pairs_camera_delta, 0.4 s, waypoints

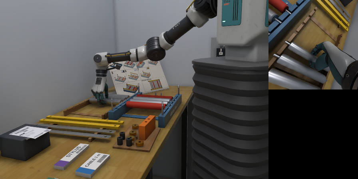R -165 61 1327, 18 82 54, -34 57 -75, 25, tips 15 28 124, 23 68 125, 6 68 125, -10 40 63, -21 39 57. Base. Camera 380, -4 -97 -22

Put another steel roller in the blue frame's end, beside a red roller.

position x=-1 y=-27 z=-6 grip=-15 thumb thumb_x=+4 thumb_y=+36 thumb_z=-16 index index_x=-2 index_y=-21 index_z=-7 middle middle_x=-1 middle_y=-20 middle_z=-8 ring ring_x=+0 ring_y=+0 ring_z=-4 little little_x=+0 little_y=+0 little_z=-3 | base forward=+0 left=+0 turn_left=+0.0
